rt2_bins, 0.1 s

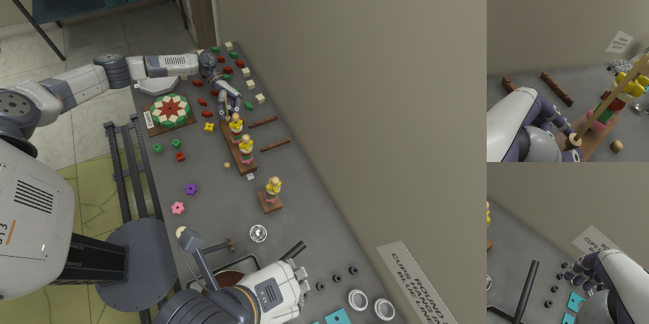R 575 -199 278, 0 0 -100, 98 20 0, 70, tips 15 5 124, 21 89 126, 4 90 126, -12 90 121, -28 92 108. L 570 344 73, -27 -86 -44, -95 31 0, 6, tips 14 -32 124, 15 -60 126, 7 -45 64, -10 -43 57, -22 -42 52. Camera 536 -194 773, 7 44 -89, 98 -18 -1

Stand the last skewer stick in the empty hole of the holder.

0 128 128 128 128 128 128 69 128 128 128 128 128 128 128 128 128 128 128 128 128 128 128 128 128 126 128 128 128 255 128 128 128 128 128 128 128 128 128 128 128 128 128 128 128
